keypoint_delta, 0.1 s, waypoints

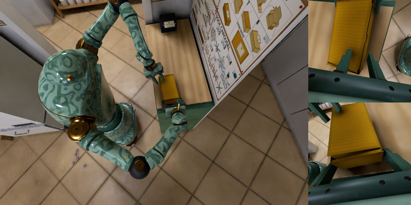R 49 874 330, -14 59 79, 99 2 16, 110. L -22 828 451, 37 88 -29, -93 35 -14, 38. Base. Camera 911, -7 93 35, 100 7 0

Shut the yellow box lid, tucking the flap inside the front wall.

R500500501500500499500499500 L499513499503498502494502501 B500500500
